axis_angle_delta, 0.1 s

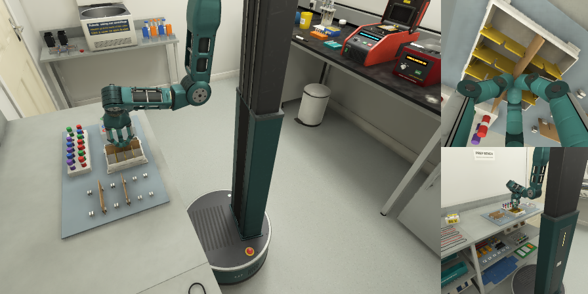R 413 -22 80, 8 -1 -100, -19 98 -3, 0, tips 0 -10 153, 7 4 152, -6 3 152. Base. Camera 238 793 705, -19 -73 -65, -97 25 0

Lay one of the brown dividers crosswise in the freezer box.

position: 0.3 0.1 -0.7; rotation: -0.18 0.97 0.15 2.1; gripper: 0.2; thumb: 0.0 1.5 -0.8; index: -1.1 -1.2 -0.8; middle: 1.6 -1.3 -1.2
base: 0.0 0.0 0.0
